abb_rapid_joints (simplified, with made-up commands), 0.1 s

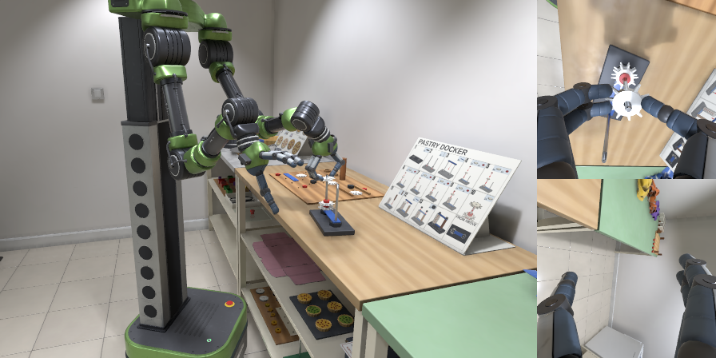R joints 35 9 121 0 -106 -1, 533 -537 227, 74 -50 -45, 37 -25 89, 126, tips 0 -75 146, 12 74 147, -12 74 147. L joints -42 40 66 -44 -94 -108, 604 -138 143, 7 5 -100, 79 60 8, 33, tips 0 26 129, 12 -24 131, -12 -24 131. Torso joints 676. Base. Camera 691 -1395 482, -22 94 -26, 97 23 1
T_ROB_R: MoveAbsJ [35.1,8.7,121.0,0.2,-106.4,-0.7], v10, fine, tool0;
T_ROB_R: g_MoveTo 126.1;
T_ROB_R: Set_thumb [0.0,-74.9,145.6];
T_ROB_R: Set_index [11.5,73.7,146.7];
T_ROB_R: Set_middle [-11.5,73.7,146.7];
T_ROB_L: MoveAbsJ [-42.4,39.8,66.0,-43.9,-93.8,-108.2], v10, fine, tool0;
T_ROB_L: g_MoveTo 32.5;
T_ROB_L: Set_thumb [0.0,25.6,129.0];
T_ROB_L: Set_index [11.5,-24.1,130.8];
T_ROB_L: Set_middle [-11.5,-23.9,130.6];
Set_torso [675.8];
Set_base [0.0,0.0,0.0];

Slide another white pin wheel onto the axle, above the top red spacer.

T_ROB_R: Set_index [11.5,73.6,146.8];
T_ROB_R: Set_middle [-11.5,73.6,146.8];
T_ROB_L: MoveAbsJ [-41.1,40.2,63.3,-40.6,-92.3,-107.4], v150, fine, tool0;
T_ROB_L: g_MoveTo 17.3;
T_ROB_L: Set_thumb [0.0,22.3,127.9];
T_ROB_L: Set_index [11.5,-20.6,129.6];
T_ROB_L: Set_middle [-11.5,-21.8,130.0];
Set_base [0.1,0.1,0.0];
